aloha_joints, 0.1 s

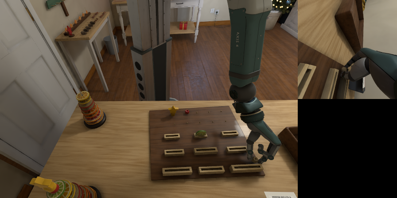R joints 20 96 63 -30 -50, 662 -236 32, 18 -56 -81, 95 31 0, 6, tips 15 32 125, 15 62 126, 7 44 70. Torso joints 902. Base. Camera 597 -621 564, -55 43 -71, 67 74 -7
[0.349, 1.683, 1.108, -0.515, -0.879, 0.06, 0.015, 0.032, 0.125, 0.015, 0.062, 0.126, 0.007, 0.044, 0.070, 0.902, 0.000, 0.000, 0.000]

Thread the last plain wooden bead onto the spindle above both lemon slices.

[0.363, 1.593, 1.246, -0.563, -0.877, 0.00, 0.015, 0.040, 0.123, 0.016, 0.053, 0.124, 0.007, 0.044, 0.068, 0.902, 0.000, 0.000, 0.000]
